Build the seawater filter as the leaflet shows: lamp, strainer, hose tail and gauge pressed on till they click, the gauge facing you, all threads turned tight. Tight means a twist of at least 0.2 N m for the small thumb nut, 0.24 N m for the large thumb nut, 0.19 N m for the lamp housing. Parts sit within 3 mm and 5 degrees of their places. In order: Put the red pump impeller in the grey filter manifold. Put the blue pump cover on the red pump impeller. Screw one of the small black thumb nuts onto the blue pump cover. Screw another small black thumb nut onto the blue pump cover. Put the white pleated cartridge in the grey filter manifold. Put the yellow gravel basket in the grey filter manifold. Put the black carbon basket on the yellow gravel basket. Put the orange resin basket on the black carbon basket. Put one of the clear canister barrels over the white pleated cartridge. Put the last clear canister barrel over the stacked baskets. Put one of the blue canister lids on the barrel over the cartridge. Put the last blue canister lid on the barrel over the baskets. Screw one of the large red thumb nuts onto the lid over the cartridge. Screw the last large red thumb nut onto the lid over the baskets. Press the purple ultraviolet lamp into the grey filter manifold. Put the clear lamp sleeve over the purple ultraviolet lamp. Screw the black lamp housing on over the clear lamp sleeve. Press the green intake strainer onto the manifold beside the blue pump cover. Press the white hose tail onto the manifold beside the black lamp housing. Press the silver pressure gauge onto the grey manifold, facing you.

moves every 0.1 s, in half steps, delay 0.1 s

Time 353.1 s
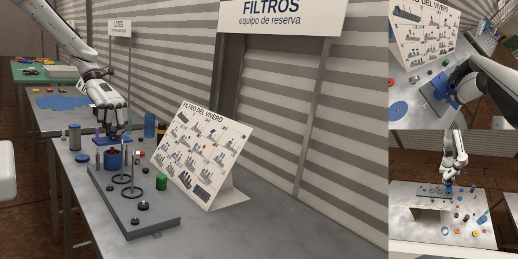C517 R433586496500600501581500442017t521547676i534586678m509585677r486561580l469559572e358462439

hold
hold
hold
R499498498
hold
hold
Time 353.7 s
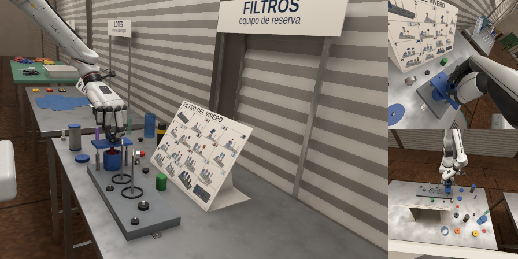C517 R433587494500600500580500440017t521547676i534586678m509585677r486561580l469559572e359462440

hold
R501500498501504498500
R499506496503508497500
R499510496503508497500
R499510496
R499508498
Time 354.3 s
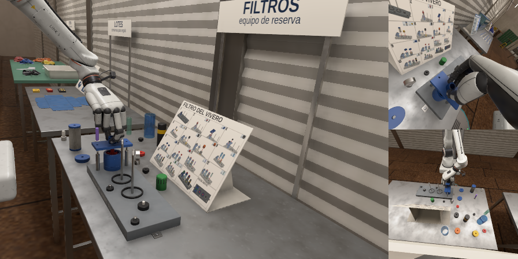C517 R433589494502600501577499436017t521547676i534586678m509585677r486561580l469559572e359462441

R499510498
R501510498
R501510498
R499508498
R499510498
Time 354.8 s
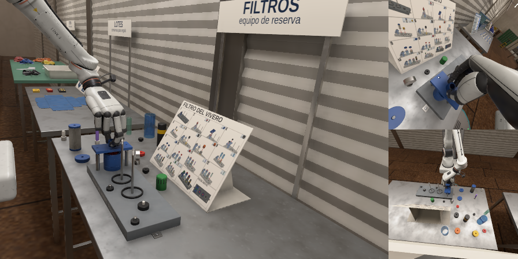C517 R433592494502600501577499436017t521547676i534586678m509585677r486561580l469559572e360463442

R501510498
R501510498
R499510498
R499508498
R499506498
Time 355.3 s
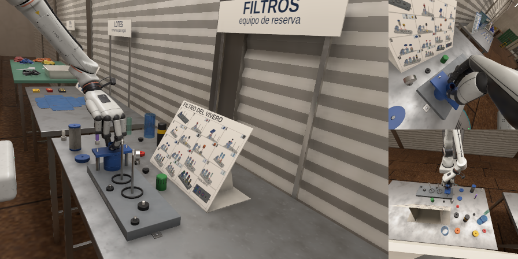C517 R433595494502600501577499436017t521547676i534586678m509585677r486561580l469559572e361463444

hold
hold
R501498498
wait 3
Rt502515496i499491498m500494498
Rt500503500i500498500m500499500
Rt500499500i500501500m500501500
Rt500499500i499502500m500501500
Rt500499499i499502499m500502499
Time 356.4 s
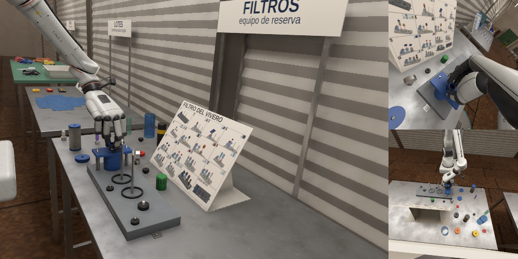C517 R433595494502600501577499436021t521545677i534587679m509586678r486561580l469559572e362463445

Rt500498499i500502499m500502499
Rt500493500i500508500m500508500r501499502l500498503
Rt500492500i500509500m500509501r501495505l499498505
Rt501494500i500506500m500506501r501497509l500497508
Rm500502500r500499505
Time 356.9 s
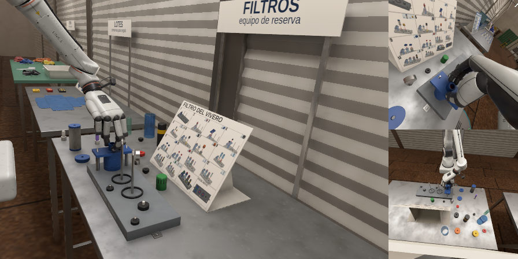C517 R433595494502600501577499436037t521537676i534596678m509595678r487557583l468557576e362463445

Rr499500503l501501504
Rr499500503l501500502
Rr500499504l501500502
Rr500500503l501500502
Rt500501500r500500503l501500502
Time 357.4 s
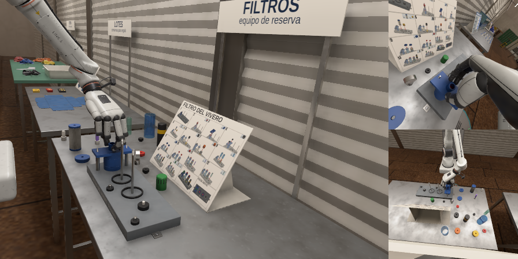C517 R433595494502600501577499436039t522536676i534596678m509596678r486556591l469556582e362463445

R501492498
R502474499r500500502l500499501
R516462502502498501500t500498500i500502500m500502500l500499501
R546468513500494500500
R575484521500492500500m500502500
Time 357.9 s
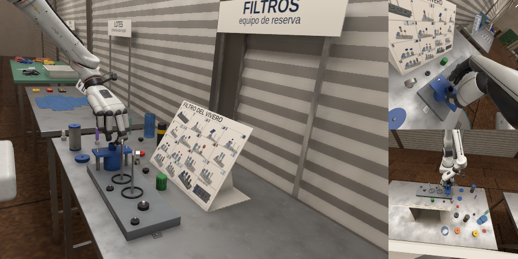C517 R436589495502600502578500437040t522536676i534597678m509597678r486557593l470556584e360463442

R590500528499488502500
R590516526500486500500
R579540523500484500500
R560562517501484498500
R538572511501488498500
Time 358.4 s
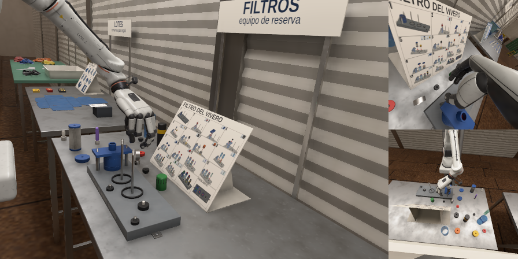C517 R458594502499600501585501447042t522535676i534598678m509598678r486557594l470555585e372467451

R519570505501490498500
R508562500501492496500
R501550498501494496500
R499536498
R499524498
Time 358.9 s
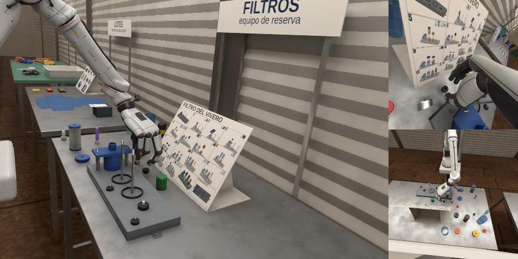C517 R462611503500600500589500454042t522535676i534598678m509598678r486557594l470555585e381474459

hold
hold
hold
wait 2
R498500499
R500504500
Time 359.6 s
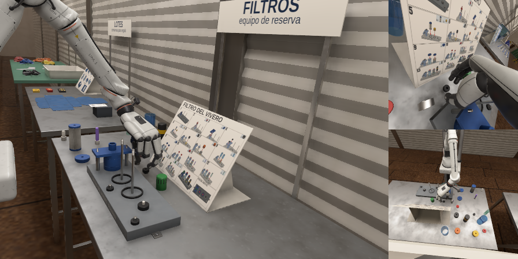C517 R462613503500600500589500454042t522535676i534598678m509598678r486557594l470555585e382475461

R502508501
R502510501
R501510498
R499510498
R499508498
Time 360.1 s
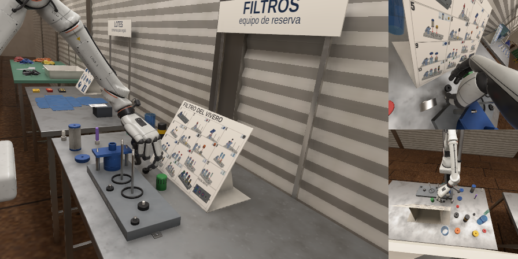C517 R463616504500600500589500454042t522535676i534598678m509598678r486557594l470555585e383476462

R499508498499500502500
R501510498
R501510498
R499510498
R499508498
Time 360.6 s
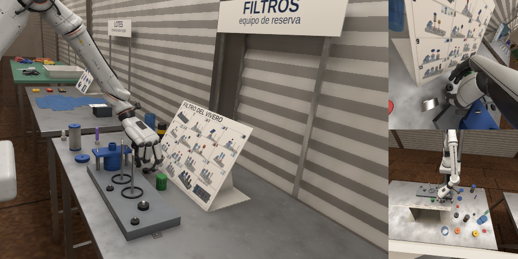C517 R463619504499600500589501454042t522535676i534598678m509598678r486557594l470555585e385478464

R499510498
R499510498
R499510498
R499508498
R499498498
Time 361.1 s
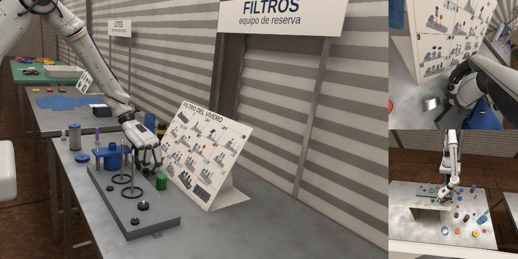C517 R463622504500600500589500454042t522535676i534598678m509598678r486557594l470555585e386479465

hold
hold
R499498498
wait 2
R498496499t500499500
R498494499t500503500i500498500m500499500r500501499l501500499
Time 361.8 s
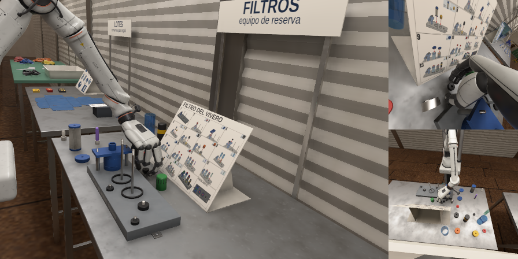C517 R463621504500600500589500454042t521535676i534598678m509598678r486557594l470555585e386479465

R499494498t500507499i499496499m500497499r500501496l501501497
R499496498t501512498i499494499m500495499r500500496l501501496
Rt500501500i500496500m500496500r500500502l500500501
Rt500500501m500497501
Rt499498502i501498501m500497501
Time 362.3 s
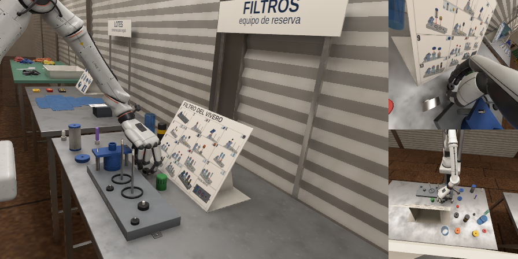C517 R463621504500600500589500454030t522542675i533593678m509593677r486557592l470556583e385479465

Rt500501501i500496500m500496500
Rt500504500i500495500m500495500
Rt500505500i500495500m500495500
Ri500495500m500496500
Rt500504500i500495500m500495500
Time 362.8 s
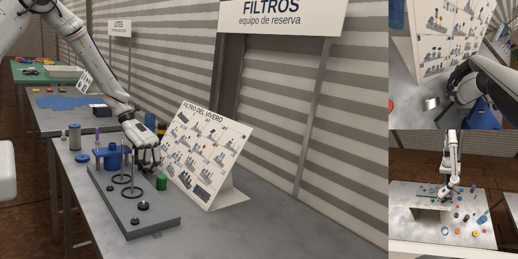C517 R463621504499600500589500454021t522545677i534587678m509587678r486557594l470556585e385479465

Rt500499500i500494500m500495500
Rt500503499i500499499m500499499
Rt500508498i499498499m500499499r500500497l500500498
Rt501515496i499497498m500498498r500500496l501500496
Ri499495498m500495498r500500496
